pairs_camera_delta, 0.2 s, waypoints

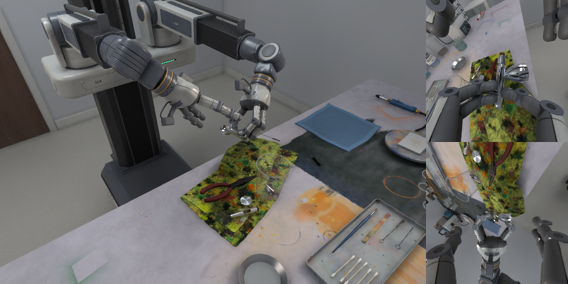R 7 -60 679, 70 42 58, -64 1 77, 123, tips 0 -71 147, 12 69 148, -12 70 148. L 73 -13 724, -38 91 -16, -57 -9 82, 5, tips 0 15 130, 12 -7 131, -12 -7 131. Camera 543, -3 -78 -62

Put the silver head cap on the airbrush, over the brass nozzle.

R: position x=+0 y=+0 z=+0 grip=+3 thumb thumb_x=+0 thumb_y=-4 thumb_z=-1 index index_x=+0 index_y=+5 index_z=-2 middle middle_x=+0 middle_y=+4 middle_z=-1 | L: position x=+0 y=+0 z=+0 grip=-5 thumb thumb_x=+0 thumb_y=-18 thumb_z=-11 index index_x=+0 index_y=+17 index_z=-14 middle middle_x=+0 middle_y=+16 middle_z=-11
